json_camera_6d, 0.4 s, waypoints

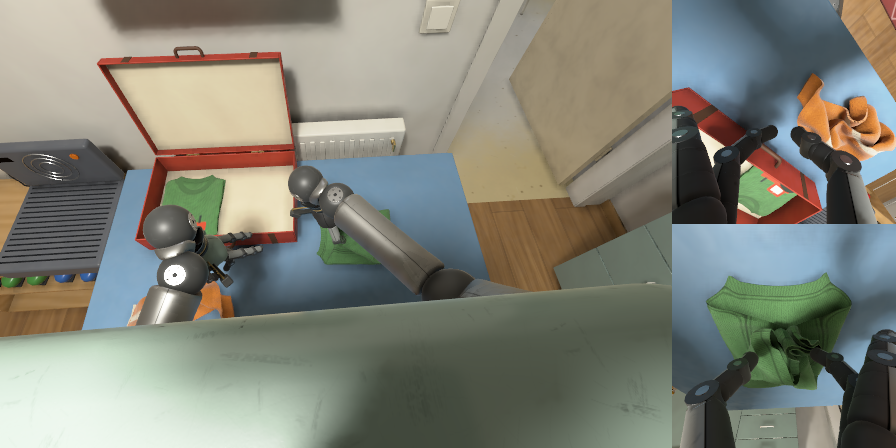R 14 7 837, 33 39 86, -7 -90 44, 60, tips 0 -39 145, 23 99 133, 0 38 147, -23 103 129. L -271 111 701, 0 45 90, -72 62 -31, 14, tips 0 17 145, 23 -100 131, 0 -15 147, -23 -102 129. Base. Head -5 64. Camera 820, 0 -44 -90
{"right": {"position": [0.014, 0.007, 0.837], "rotation": [-0.941, 0.205, 0.268, -0.070, -0.896, 0.439], "gripper": 0.060, "thumb": [0.000, -0.039, 0.145], "index": [0.023, 0.099, 0.133], "middle": [0.000, 0.038, 0.147], "ring": [-0.023, 0.103, 0.129]}, "left": {"position": [-0.271, 0.111, 0.701], "rotation": [0.694, 0.645, -0.320, -0.720, 0.621, -0.310], "gripper": 0.014, "thumb": [0.000, 0.017, 0.145], "index": [0.023, -0.100, 0.131], "middle": [0.000, -0.015, 0.147], "ring": [-0.023, -0.102, 0.129]}, "base": [0.000, 0.000, 0.000], "head": [-0.083, 1.115]}

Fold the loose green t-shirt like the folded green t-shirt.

{"right": {"position": [0.025, -0.005, 0.813], "rotation": [-0.969, 0.167, 0.183, -0.071, -0.895, 0.441], "gripper": 0.060, "thumb": [0.000, -0.040, 0.145], "index": [0.023, 0.102, 0.129], "middle": [0.000, 0.039, 0.147], "ring": [-0.023, 0.102, 0.129]}, "left": {"position": [-0.271, 0.111, 0.701], "rotation": [0.694, 0.645, -0.319, -0.720, 0.621, -0.310], "gripper": 0.014, "thumb": [0.000, 0.017, 0.145], "index": [0.023, -0.104, 0.128], "middle": [0.000, -0.015, 0.147], "ring": [-0.023, -0.103, 0.130]}, "base": [0.000, 0.000, 0.000], "head": [-0.083, 1.115]}
